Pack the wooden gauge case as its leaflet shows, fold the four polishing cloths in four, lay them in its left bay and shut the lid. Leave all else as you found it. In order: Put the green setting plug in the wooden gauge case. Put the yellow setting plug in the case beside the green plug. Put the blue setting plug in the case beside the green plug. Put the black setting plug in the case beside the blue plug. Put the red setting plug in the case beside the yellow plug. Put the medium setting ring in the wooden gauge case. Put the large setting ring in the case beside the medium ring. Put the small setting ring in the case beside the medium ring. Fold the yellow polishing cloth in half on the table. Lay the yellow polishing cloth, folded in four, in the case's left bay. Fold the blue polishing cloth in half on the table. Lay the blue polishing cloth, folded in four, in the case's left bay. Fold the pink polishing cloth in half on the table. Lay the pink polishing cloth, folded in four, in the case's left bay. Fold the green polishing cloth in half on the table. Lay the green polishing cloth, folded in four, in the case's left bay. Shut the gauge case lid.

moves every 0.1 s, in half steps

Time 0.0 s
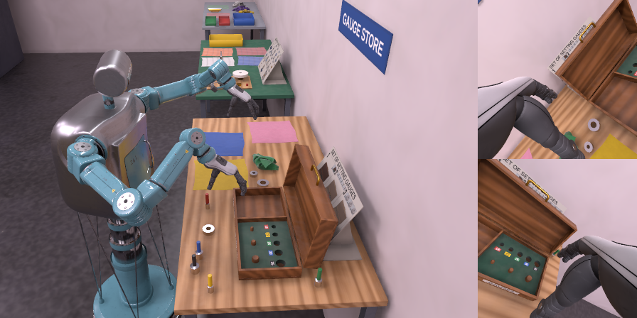C532 R488703522500600500598500482096t515488623i521606624m504606625e420688479 L503690638500600500402500518096t515512623i521394624m504394625e448678698

hold
E493510
E476536
E456567
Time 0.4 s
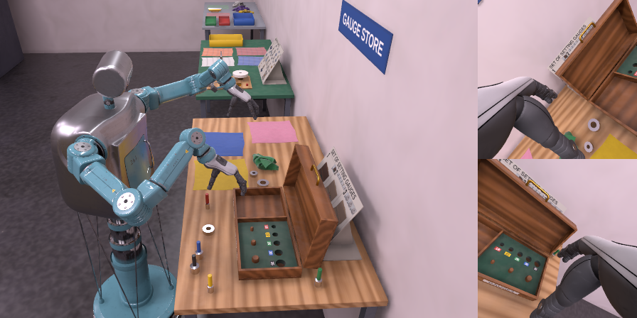C532 R488703522500600500598500482096t515488623i521606624m504606625e420688479 L503690638500600500402500518096t515512623i521394624m504394625e448678698

E441590
E438594
E450576
hold
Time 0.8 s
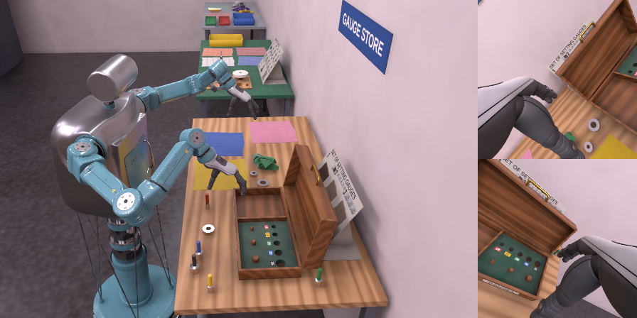C532 R488703522500600500598500482096t515488623i521606624m504606625e420688479 L503690638500600500402500518096t515512623i521394624m504394625e448678698

hold
hold
hold
hold
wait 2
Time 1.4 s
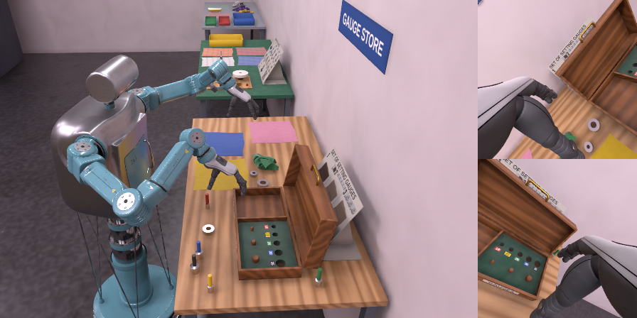C532 R488703522500600500598500482096t515488623i521606624m504606625e420688479 L503690638500600500402500518096t515512623i521394624m504394625e448678698

B500499502
B501497508
B502492517
B503487528
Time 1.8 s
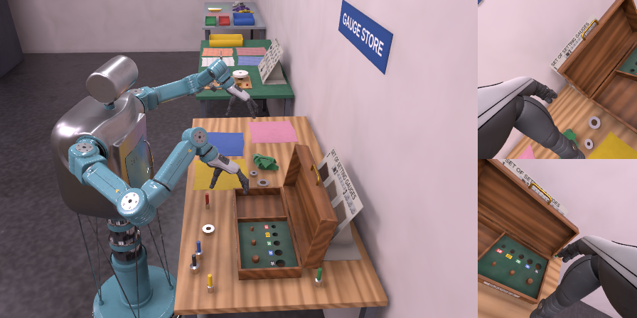C532 R491703524500600500599500485096t515488623i521606624m504606625e423688479 L502690641500600500401500515096t515512623i521394624m504394625e446678698

B504483539
B506479548
B507475556
B508472562
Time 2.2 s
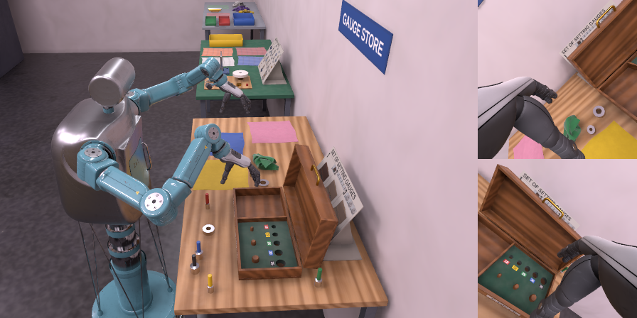C532 R501703534500600500600500501096t515488623i521606624m504606625e439688479 L494690651500600500400500499096t515512623i521394624m504394625e431678699

B509470568
B510468573
B510467576
B510467578
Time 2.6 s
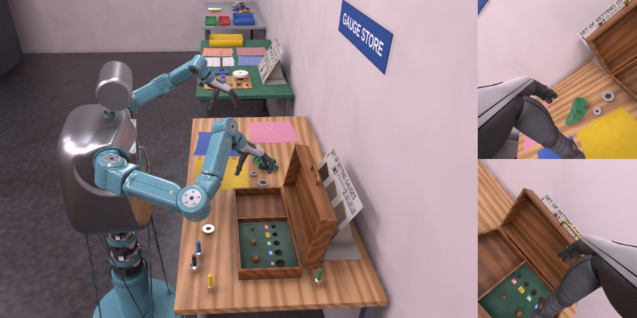C532 R514703551500600500597500523096t515488623i521606624m504606625e465688483 L480690664500600500403500477096t515512623i521394624m504394625e408678696

B511466578
B511466576
B510468573
B509470570
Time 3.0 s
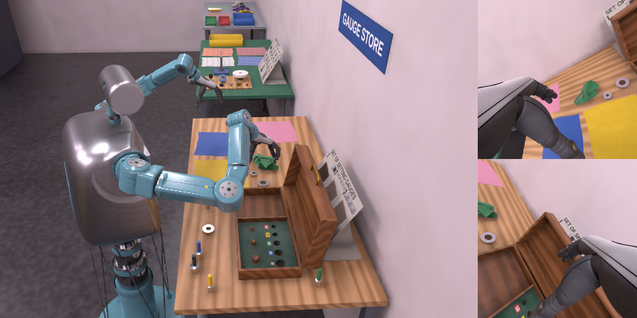C532 R522703571500600500589500545096t515488623i521606624m504606625e491688494 L463690673500600500411500455096t515512623i521394624m504394625e386678688

B508472564
B507475557
B506479549
B505482541
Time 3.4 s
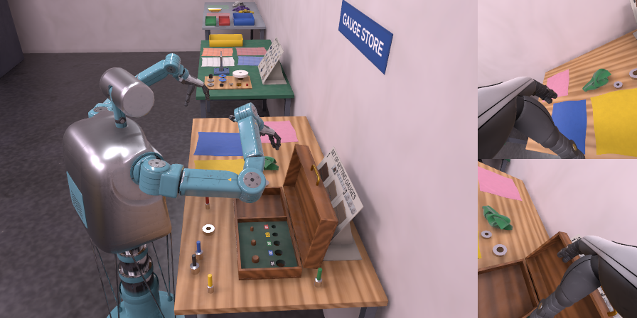C532 R525703587500600500580500559096t515488623i521606624m504606625e508688507 L450690677500600500420500440096t515512623i521394624m504394625e370678678

B504486531
B502491521
B501496511
hold
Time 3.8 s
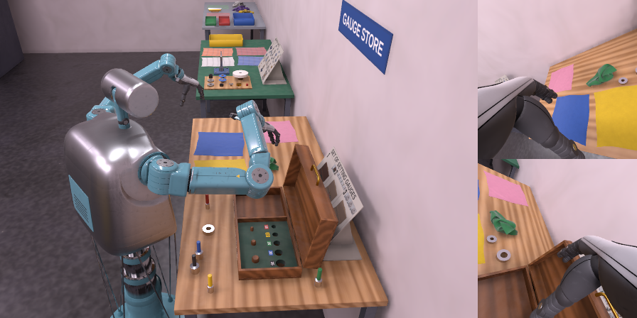C532 R525703592500600500577500564096t515488623i521606624m504606625e514688512 L445690678500600500423500436096t515512623i521394624m504394625e364678674

hold
hold
hold
hold
hold
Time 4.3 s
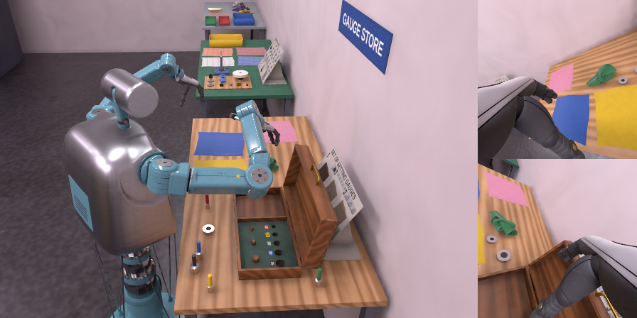C532 R525703592500600500577500564096t515488623i521606624m504606625e514688512 L445690678500600500423500436096t515512623i521394624m504394625e364678674

R513494485500504500500t500503501i500497501m500497500
R530488468502508501500t500508501i500492501m500491500
R545480449500512503500t500512501i500489501m500488500
R554478438500514503500t500512500i500488500m500488500
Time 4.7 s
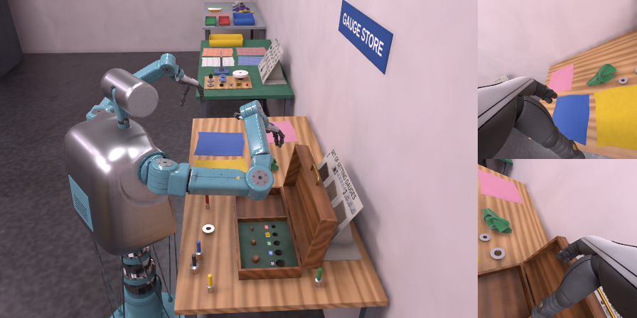C532 R530700586499600500580501560088t515495625i521598626m504599625e514687508 L445690678500600500423500436096t515512623i521394624m504394625e364678674

R559474432500514503500t500511500i500489500m500488500
R561474431500516503500t500512500i500489500m500488500
R561474431500516503500t500512500i500489500m500488500
R561478434500516503500t500505500i500498500m500499500
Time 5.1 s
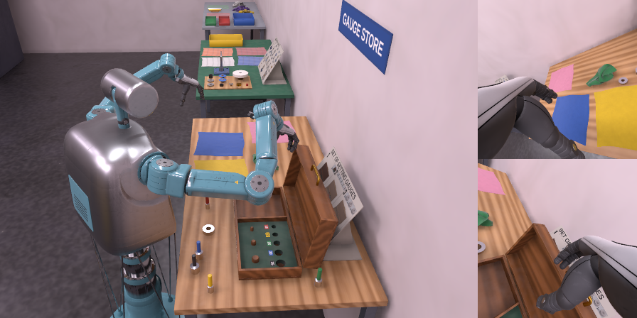C532 R541696574497600501586502552064t515507624i521586626m504586625e514685498 L445690678500600500423500436096t515512623i521394624m504394625e364678674

R562484435500516503500t501514499i500493499m500497499
R566490437500514503500t500502500i500497500m500497500
R571498440500512503500t500506500i500494500
R573506441502512501500t501514498i500488499m500491499e496490473
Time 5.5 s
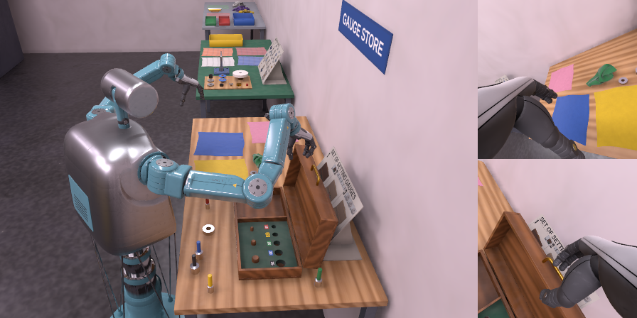C532 R557693559494600502591504541048t516517624i521579625m504580625e513683491 L445690678500600500423500436096t515512623i521394624m504394625e364678674

R574508442502512501500t500498500i500501500m500499500
R574508442502514501500
R574508442502514501500t499490501
R573510444502512501500
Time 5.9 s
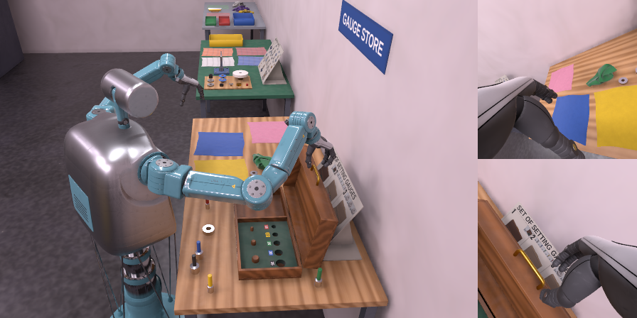C532 R572694546493600504594506533048t515516624i521579625m504579625e513682488 L445690678500600500423500436096t515512623i521394624m504394625e364678674

R573508444502512501500
R574508442502512501500
R574508442502512501500
R572510448502512501500
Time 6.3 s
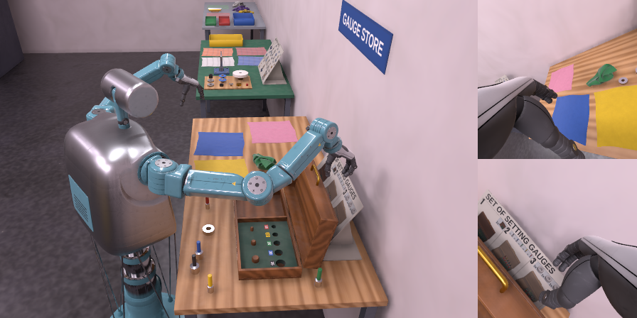C532 R588696534491599506597507525050t515514624i521580625m504579625e513679491 L445690678500600500423500436096t515512623i521394624m504394625e364678674

R555508460500510500500
R535504474
R517500489500502497500
R505500497
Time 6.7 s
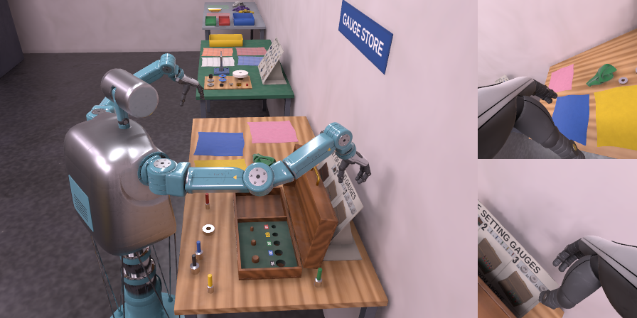C532 R596697528491599507598507520050t515514624i521580625m504579625e514675496 L445690678500600500423500436096t515512623i521394624m504394625e364678674

hold
hold
R495500481500502500500t500503500i500497500m500497500
R489502457501504498500t500505500i500498500m500499500
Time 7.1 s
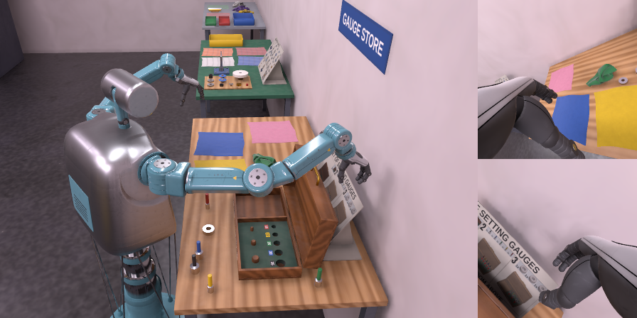C532 R596697527492599507598507520049t515515624i521579625m504579625e514676495 L445690679500600500423500436096t515512623i521394624m504394625e364678674

R481504432501504498500t500510499i500494500m500497500
R476504417503504497500t500502500i500499500m500499500
R475502408501504496500t500498500i500499500e469514409
R475502408501506496500e465506414
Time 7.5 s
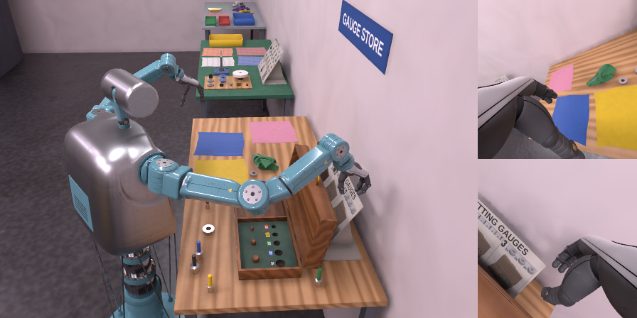C532 R591698511495600508599504516041t515520624i521576625m504576625e510680478 L445690678500600500423500436096t515512623i521394624m504394625e364678674

R474504410503506497500e465502421
R475506411503504497500t500499500e459496424
R474510416503504497500
R471516426503506497500
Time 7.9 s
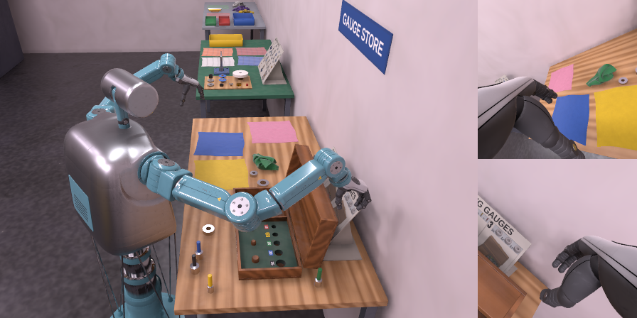C532 R586699492498600510599501513044t515517624i521576625m504576625e501680461 L445690678500600500423500436096t515512623i521394624m504394625e364678674

R465528442501506498500
R462540461500506500500
R457556480500506500500
R455570494500506500500
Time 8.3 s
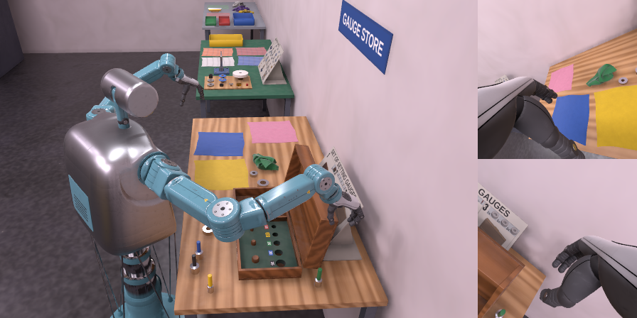C532 R578708483500600510600500508044t515517624i521576625m504576625e488674448 L445690678500600500423500436096t515512623i521394624m504394625e364678674

R456578502502506501500
R462582505502506501500
R472584505
R482588506500502500500
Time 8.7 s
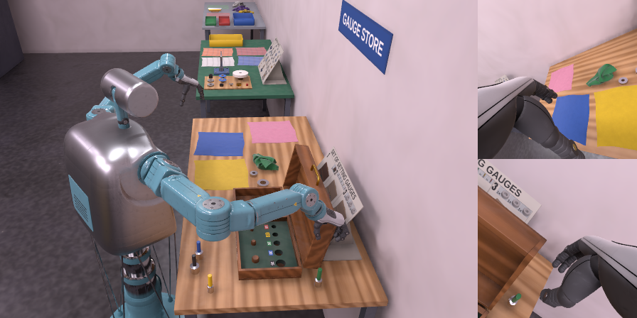C532 R570725484500599510600500504044t515517624i521576625m504576625e482669444 L445690678500600500423500436096t515512623i521394624m504394625e364678674

R491590508
R498592509
R501592508
R502590507
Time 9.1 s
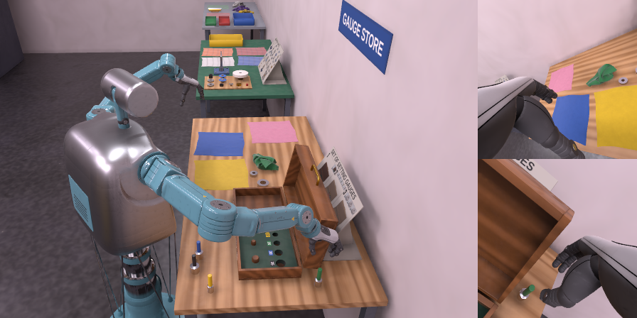C532 R569744486500599510600500504044t515517624i521576625m504576625e485672446 L445690678500600500423500436096t515512623i521394624m504394625e364678674

R500568506
R500544503
R502520501
hold
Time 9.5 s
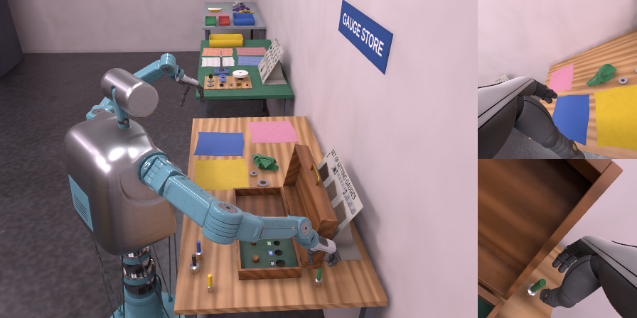C532 R569754487500599510600500504044t515517624i521576625m504576625e488676448 L445690678500600500423500436096t515512623i521394624m504394625e364678674

hold
hold
R502510501t500505500i500495500m500495500
R503522503
R505536504t500501500i500499500m500499500
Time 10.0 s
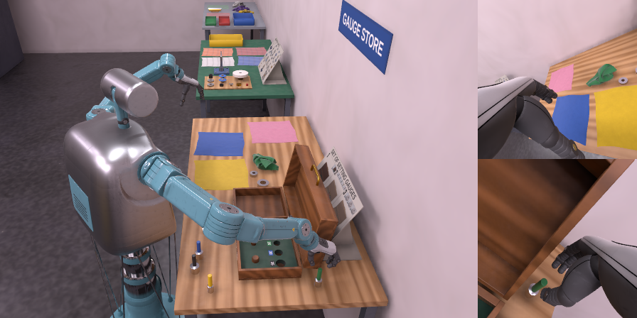C532 R570757487500599510600500504038t515520624i521573625m504573625e488677448 L445690678500600500423500436096t515512623i521394624m504394625e364678674

R506544505t500507499i500496499m500499500
R505548504t500501500i500499500m500499500
R502546501t500505500i500496500
R500536500t501509498i500494499m500496499
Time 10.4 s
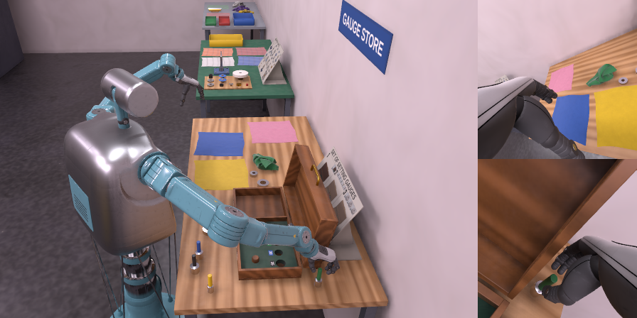C532 R570766487499599510600500504033t515524624i521570625m504572625e491682451 L445690678500600500423500436096t515512623i521394624m504394625e364678674

R500524500t500499500i500501500m500499500
hold
hold
hold
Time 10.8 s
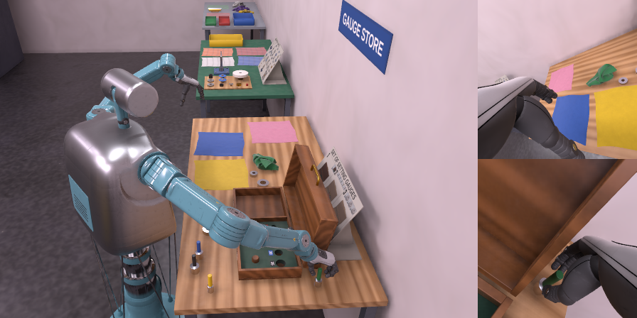C532 R570769488500599510600500504032t515524624i521571625m504571625e492683452 L445690678500600500423500436096t515512623i521394624m504394625e364678674

Rt500504500i500496500m500496500
Rt500504500
Rt500504500i500496500m500495500
Rt500504500i500496500m500496500
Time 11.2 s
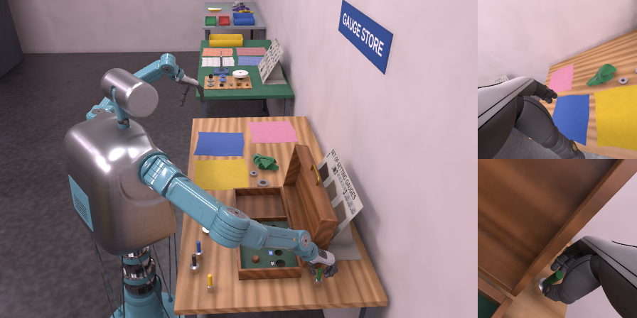C532 R570769487500599510600500504025t515527624i521567625m504567625e492683452 L445690678500600500423500436096t515512623i521394624m504394625e364678674

Ri500496500m500496500
Rt500503500i500496500m500496500
Rt500503500i500496500m500495500
Rt500503500i500496500m500496500
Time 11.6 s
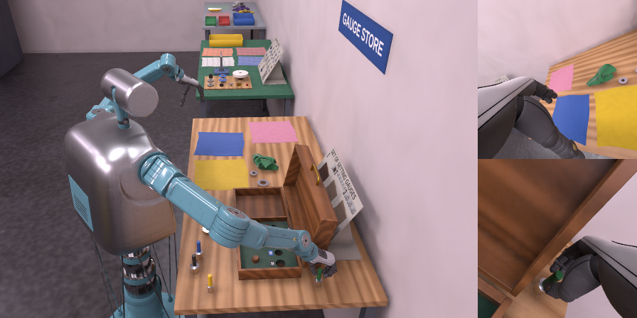C532 R570769487500599510600500504017t515530624i521563625m504562625e492683452 L445690678500600500423500436096t515512623i521394624m504394625e364678674

Rt500504500i500496500m500495500
Rt500504500i500495500m500495500
Rt500504500i500495500m500495500
Rt500499500i500495500m500495500
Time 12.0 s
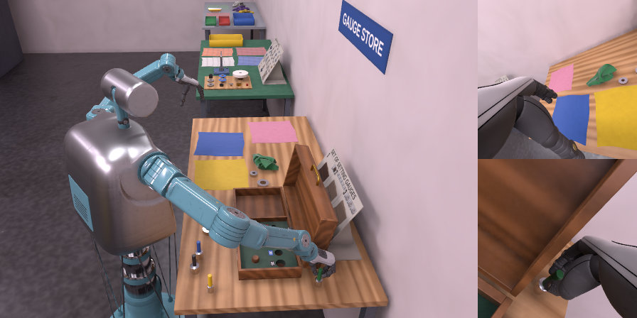C532 R570769487500599510600500504010t516533625i521558626m504557625e492683452 L445690678500600500423500436096t515512623i521394624m504394625e364678674

Rt500505499i500497499m500499499
Rt501516494i499491496m500496497
R500502500t503527489i499486493m500494496
Rt503529488i499484493m500492496
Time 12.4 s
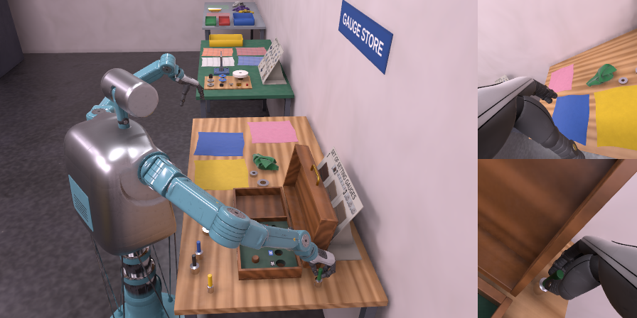C532 R570769487500599510600500504006t515535624i521557625m504555625e492683452 L445690678500600500423500436096t515512623i521394624m504394625e364678674

Rt502524491i499485494
Rt501517494i499489495m501494497
Ri498488495m501493497
hold
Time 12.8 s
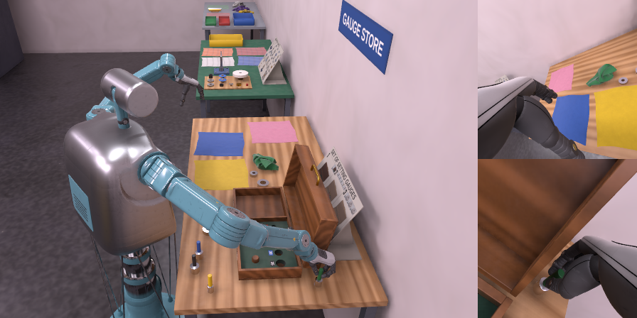C532 R570769488500599510600500504005t516536624i521556625m504556625e492683452 L445690678500600500423500436096t515512623i521394624m504394625e364678674

hold
R498480499
R497458497
R488440498t501518493i500487495
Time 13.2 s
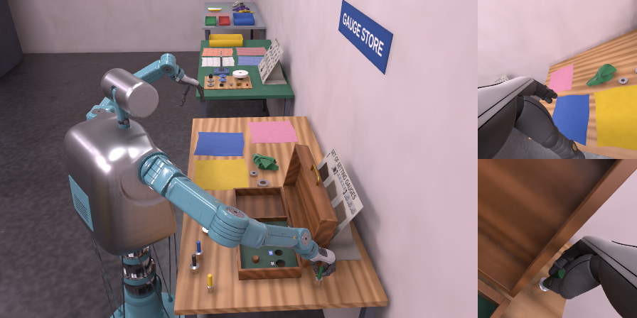C532 R570765487500599510600500504005t516536624i521557625m503556625e491681450 L445690678500600500423500436096t515512623i521394624m504394625e364678674

R476438498t501517494i500488495
R452444499t501520492i499486494m501492496e460454469
R430456499t502522491i498485494m501491496e450452466
R418468502t502525489i498483492m501490495
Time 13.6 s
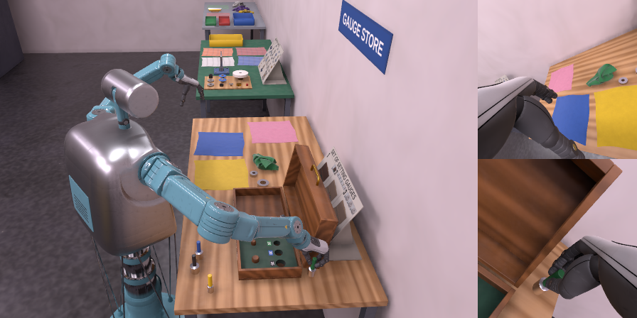C532 R561754487500599510600500504005t516536624i521556625m503556625e483672445 L445690678500600500423500436096t515512623i521394624m504394625e364679674

R417474509
R425480524
R437486541
R450492560
